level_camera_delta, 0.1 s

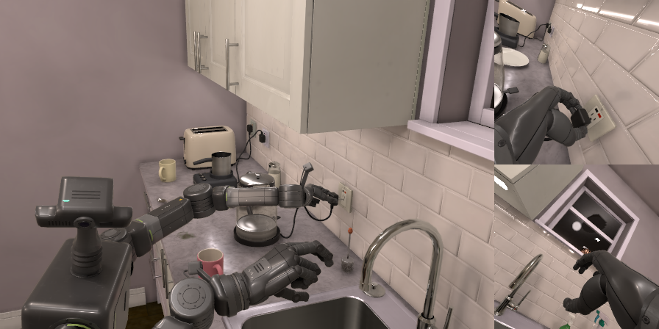R 116 444 663, 80 51 31, 47 -86 19, 60, tips 15 9 124, 24 84 126, 6 84 125, -10 40 66, -22 39 60. L 289 616 1392, 90 40 20, 24 -5 -97, 30, tips 16 -23 124, 24 -68 125, 7 -68 125, -10 -43 56, -22 -42 51. Base. Camera 800, 0 33 94, 100 0 0

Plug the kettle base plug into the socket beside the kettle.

R500500500500500500501t500500500i500501500m500500500r500500500l500500500 L501500499500500500485t503465487i498518494m499520491r500500500l500500500 B500500500
